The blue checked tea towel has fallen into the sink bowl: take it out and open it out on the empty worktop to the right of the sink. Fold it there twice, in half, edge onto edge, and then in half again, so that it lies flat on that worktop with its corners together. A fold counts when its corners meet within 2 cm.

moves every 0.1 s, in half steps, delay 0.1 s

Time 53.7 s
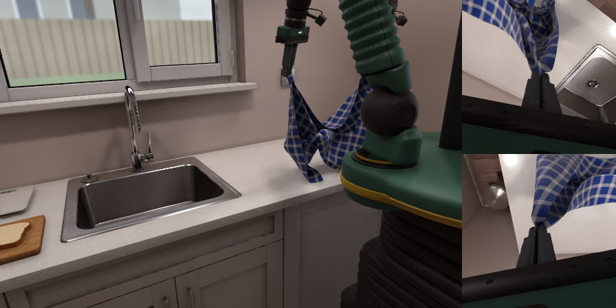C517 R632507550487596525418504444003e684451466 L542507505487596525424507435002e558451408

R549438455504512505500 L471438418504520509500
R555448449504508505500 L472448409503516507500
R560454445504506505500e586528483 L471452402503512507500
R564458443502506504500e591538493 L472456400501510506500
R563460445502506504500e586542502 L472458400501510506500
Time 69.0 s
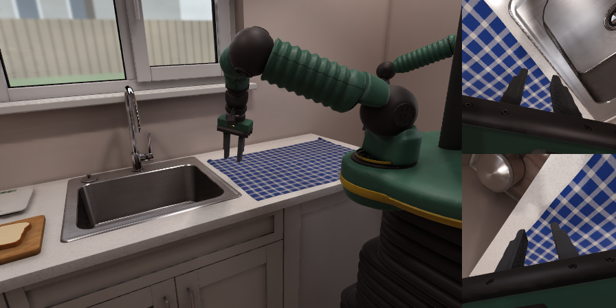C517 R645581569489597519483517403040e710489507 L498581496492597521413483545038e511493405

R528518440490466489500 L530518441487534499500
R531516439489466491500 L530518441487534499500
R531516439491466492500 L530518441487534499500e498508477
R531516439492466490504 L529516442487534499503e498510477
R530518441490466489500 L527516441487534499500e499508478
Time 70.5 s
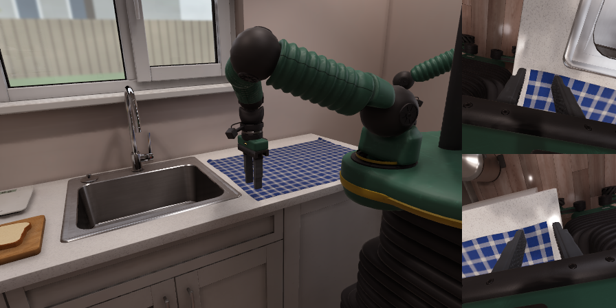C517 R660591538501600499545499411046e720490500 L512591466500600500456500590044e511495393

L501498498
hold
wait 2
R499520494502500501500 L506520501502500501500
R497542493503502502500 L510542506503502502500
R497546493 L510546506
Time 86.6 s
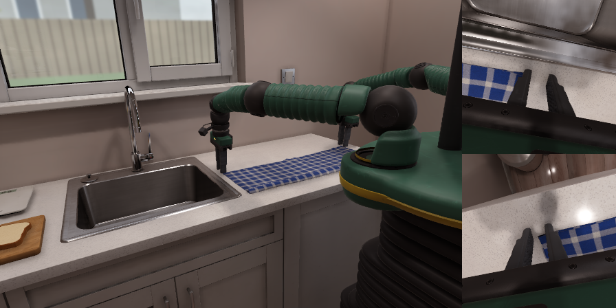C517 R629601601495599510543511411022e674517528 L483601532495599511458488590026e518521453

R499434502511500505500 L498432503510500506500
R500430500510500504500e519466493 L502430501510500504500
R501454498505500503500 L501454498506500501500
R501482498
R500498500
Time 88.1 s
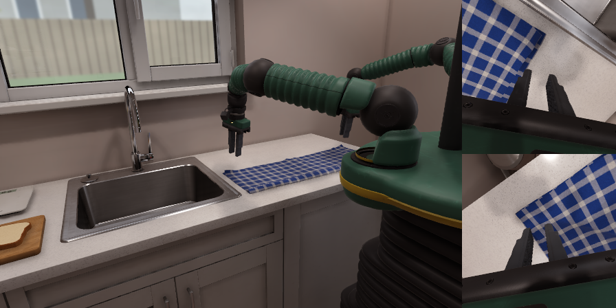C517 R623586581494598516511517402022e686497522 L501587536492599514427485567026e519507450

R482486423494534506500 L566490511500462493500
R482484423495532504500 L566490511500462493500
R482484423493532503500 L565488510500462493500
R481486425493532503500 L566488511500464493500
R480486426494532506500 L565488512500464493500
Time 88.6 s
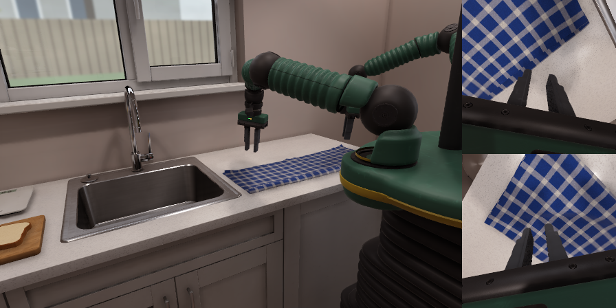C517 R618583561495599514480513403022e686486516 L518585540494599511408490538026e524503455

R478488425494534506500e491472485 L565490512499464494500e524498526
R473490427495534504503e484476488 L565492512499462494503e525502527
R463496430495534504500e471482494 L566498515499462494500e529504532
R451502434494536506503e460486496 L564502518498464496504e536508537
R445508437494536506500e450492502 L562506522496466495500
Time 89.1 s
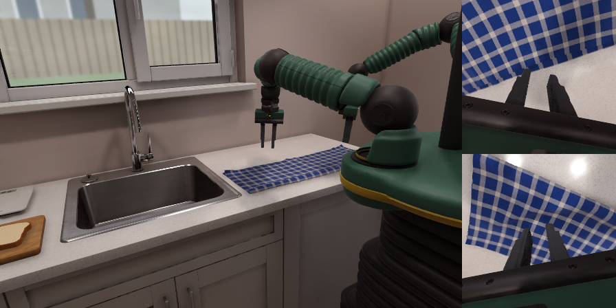C517 R610582543494599512451508413028e680479513 L535584544495600508400494506030e531502462

R441510440495536504500e446498504 L563506523495466497500
R436510439494538506500 L563506523497464498500
R436512439494538506505 L563506523497464498503
R439512439494538506500 L563506523497466498500
R438510440494538506503 L565508524497466498500
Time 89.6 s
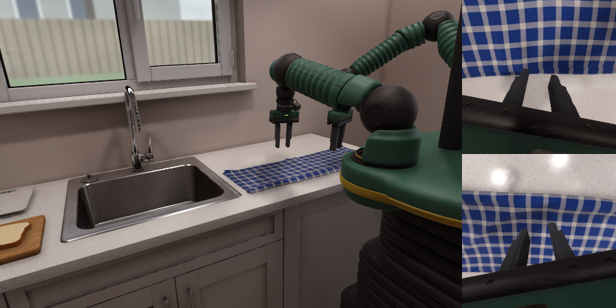C517 R594586528494599509425501434033e665478512 L551586551496600502403497475033e544506473

R438510440495538504500e440508498 L563508523497466498500
R440510444495534504500e444512498 L560506521497468498500
R462506462498522503500 L538504512497478498500
L515500502500492500503
hold
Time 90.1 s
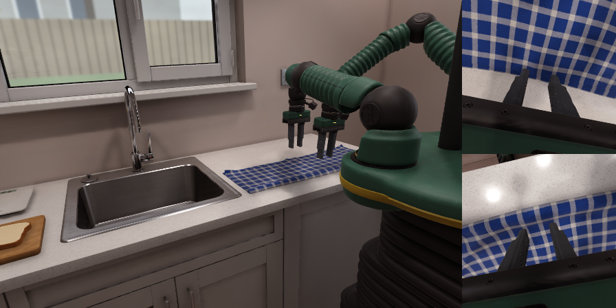C517 R582588518493599508411498454036e653479511 L563589556497600498411497454035e555511479

hold
hold
R499498497
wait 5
R500496500 L499496497
hold
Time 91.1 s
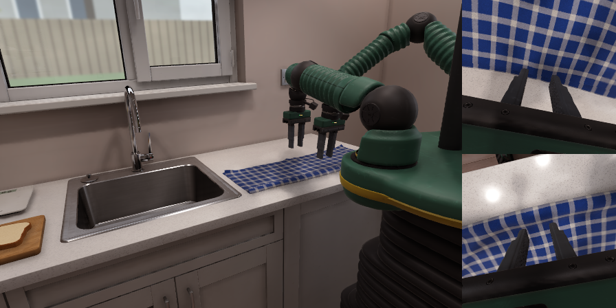C517 R582588517493599508411497454036e654479511 L563588556497600499411497454036e555511479

hold
L499498497
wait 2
B500497500
B500489500
R503498499 B500478500
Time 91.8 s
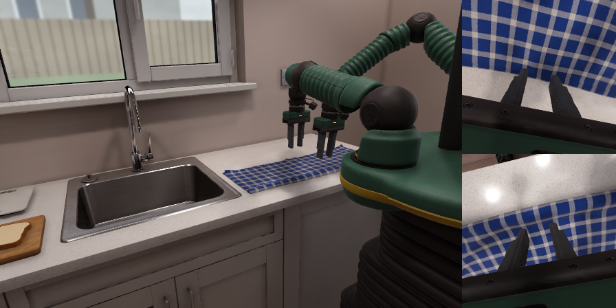C517 R583588518493599508411498454036e655479512 L563588556497600499411497454036e557511480

R508498503499500502500 L509496501500500500500 B500466500
B501456501
B501447501
B501441500
B500438500
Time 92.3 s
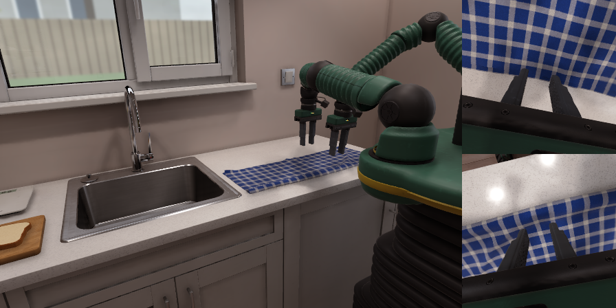C517 R603588528493599507411497454036e678479523 L583588566498600499411498454036e580511492

B500436501
B501436501
B501438500
B500443500
B500450500
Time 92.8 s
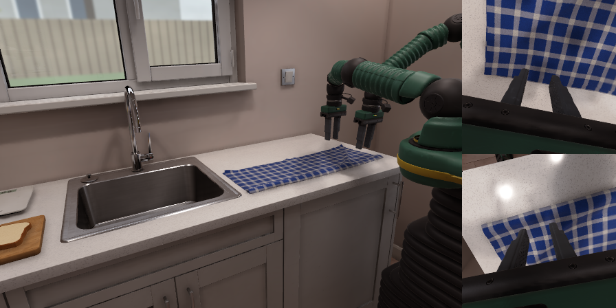C517 R634588544493599507412497454036e708479539 L614588582497600499411497454036e609511506

B501458500
B501467500
B500478500
B500490500
hold
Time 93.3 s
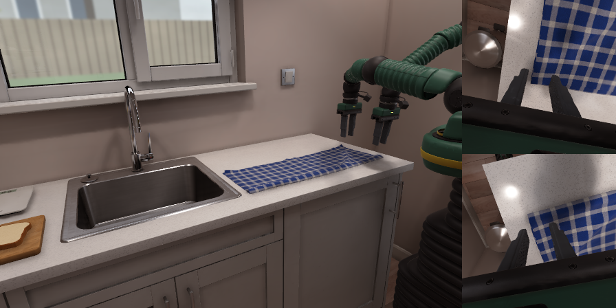C517 R651588553492599507412496453036e721479546 L631588591497600499411497454036e622511513

hold
hold
hold
hold
hold
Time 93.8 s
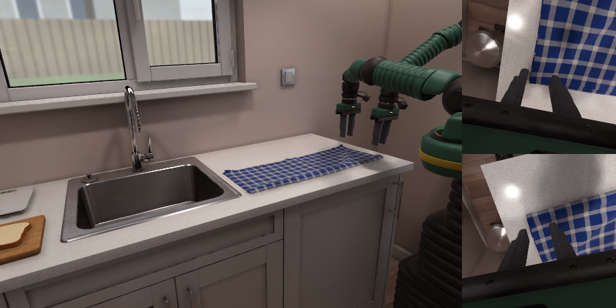C517 R649588552493599507412497453036e721479546 L629588590498600499411498454036e623511514

hold
hold
hold
R501520494500498500500 L493520500500498500500
R504540490502496501500 L487540506500494500500
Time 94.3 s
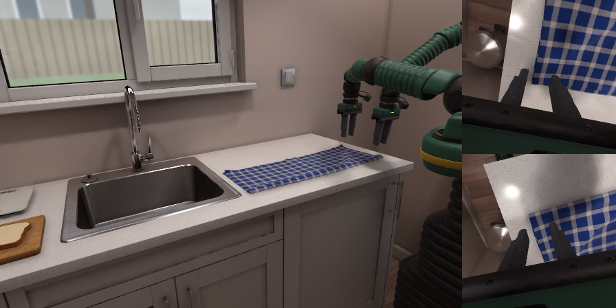C517 R650588552493599507412497453036e721479546 L630589591498600499411497454036e623512514

R505548492502494501500 L486548508500494500500
R504542493 L489542507500496500500
R503534495 L494534501
R502528497 L499528497
R501524498e493522512 L500524496
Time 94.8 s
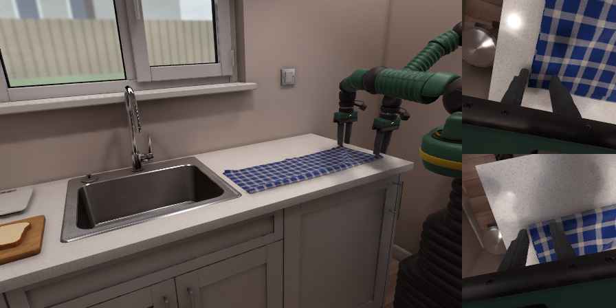C517 R651600551492599508413497451036e717483548 L627600592498600498413497451036e626520516

R499522497 L500522496
R501512498 L499514497
R501502498
hold
hold
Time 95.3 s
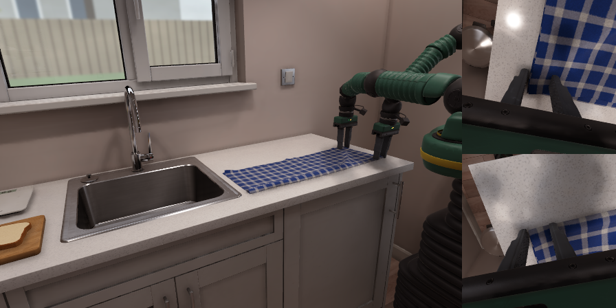C517 R651603551492599508413497451036e716486549 L627604592497600499413497451036e626522516

hold
Le492520497
Le489528498
Le489528498
Le492528497
Le494528499
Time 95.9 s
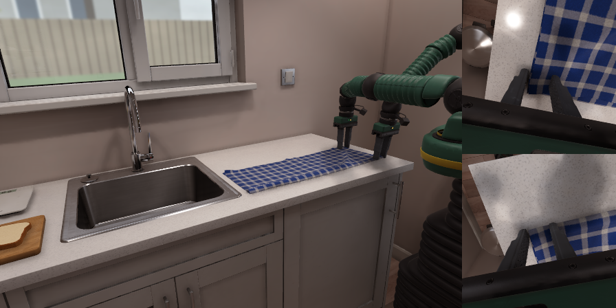C517 R651603551492599508413497451036e716486549 L627604592497600499413497451036e624526516

R501502498499500502464e502504504 L501504498500500500463e503534499
R501504498 L499504497495500508500e537534513
R498504496498500503500 L498506496488498519500e605526528
R501504498496500502500 L500504493489500521500e631518525
L500504493493500515500
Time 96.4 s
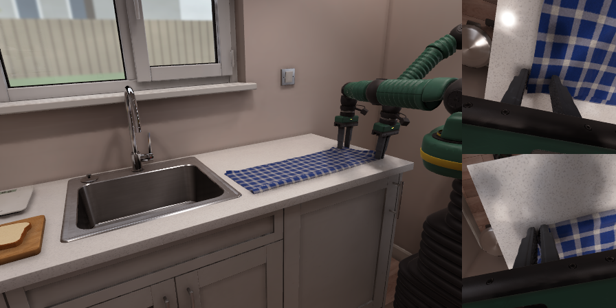C517 R651603550491599508413496451003e717486550 L627603592490599494414489451036e639530519

hold
hold
hold
hold
hold
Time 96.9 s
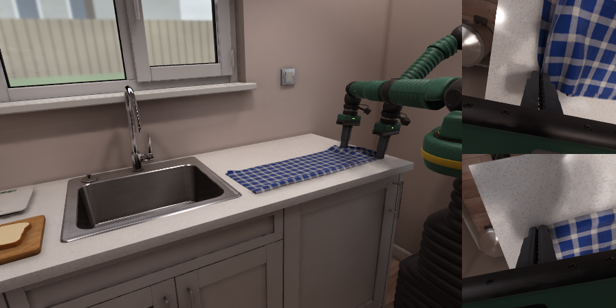C517 R651603551490599507413495451003e717486550 L627602592485599492414483451002e643530520

hold
hold
R497500501500500500500 L499512497
R492478497500502500500 L495490497500502493500e473494498
R485452493502506501500 L487464494500504488500
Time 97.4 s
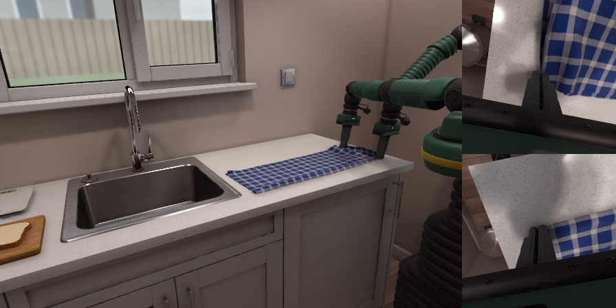C517 R651603551490599507413495451003e718485549 L627602592485599492414483452002e641530519

R480430490503506499500 L479436489504506486500
R476416482506506499500 L475416480505506484500
R470408479507504497500e496466472 L471406475507504485500
R467408477508504495500e489472472 L466404474508502486500
R466410479508502495500 L464408478510502487500
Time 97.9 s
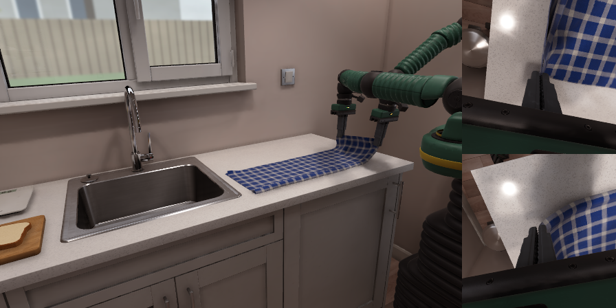C517 R645584548491599511411497455003e717475541 L621584589496600497411495455002e617518512

R463410480509500494500 L463410480510500487500
R468420483509500494500 L469420481508500491500
R482452487 L482450487505500496500
hold
hold
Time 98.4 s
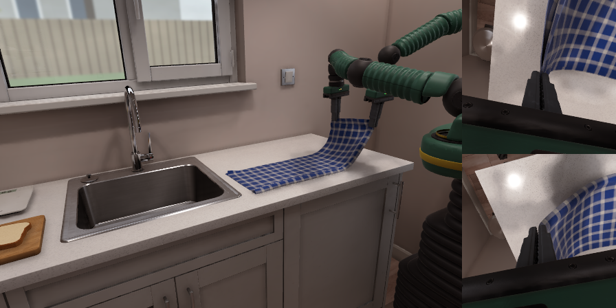C517 R637566543496598517411504455003e713470535 L613567585504600504411505455002e607511506

L504500500500500500500
hold
hold
hold
hold
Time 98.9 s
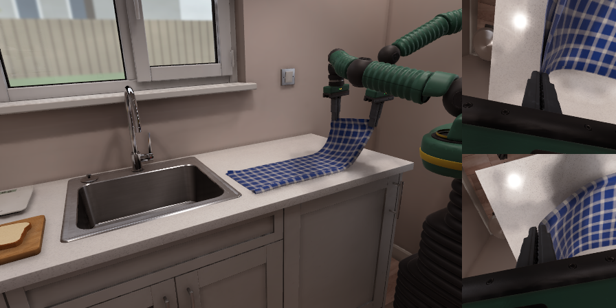C517 R637567544495598517411504455003e713470535 L614567585504600504411505455002e607511505

L503498499
R503498502 L504498500
L506498499
L504498498
hold
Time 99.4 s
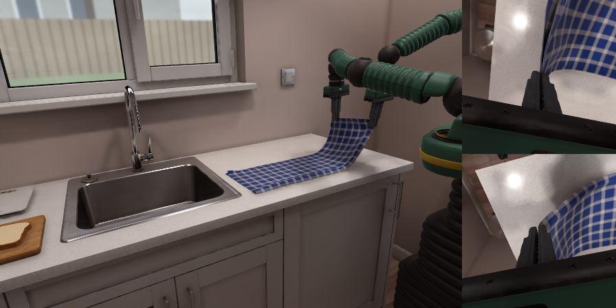C517 R637567544495598517411504455003e714471535 L614567586504600504411505455002e607511506

hold
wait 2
B500502500
B500509500
B499519500
B499528500
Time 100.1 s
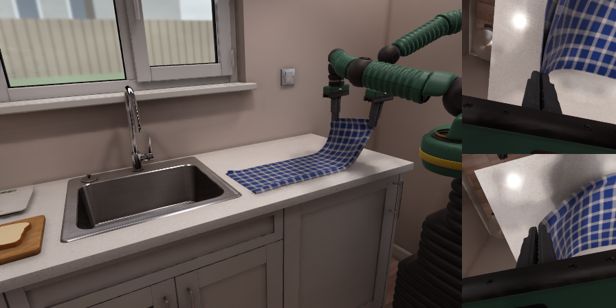C517 R636567543495598517411503455003e710471533 L612567585503600503411504455002e604511504

B499537500
B499544499
B499550499
B499556500
B498561500
